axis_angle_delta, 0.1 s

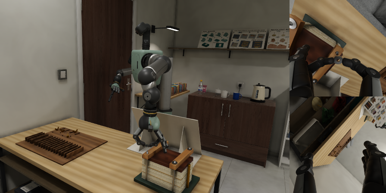R 279 -221 201, 34 76 -56, -31 65 69, 126, tips 0 -76 145, 23 74 147, 0 74 147, -23 74 147. L 311 814 188, 3 -2 -100, 93 -37 3, 17, tips 0 19 129, 23 -77 145, 0 -16 131, -23 -88 141. Base. Camera 611 1604 592, -33 -92 -21, -94 33 4

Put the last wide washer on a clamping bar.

right position: 0.0 0.0 0.0; thumb: 0.0 0.0 0.0; index: 0.0 -0.1 0.0; middle: 0.0 0.0 0.0; ring: 0.0 0.0 0.0
left position: 0.2 -0.2 0.0; rotation: -0.17 0.60 -0.78 0.2; gripper: 0.3; thumb: 0.0 -0.5 -0.3; index: 0.0 0.0 0.0; middle: 0.0 0.7 -0.3; ring: 0.0 0.0 0.0
base: 0.0 0.0 0.0
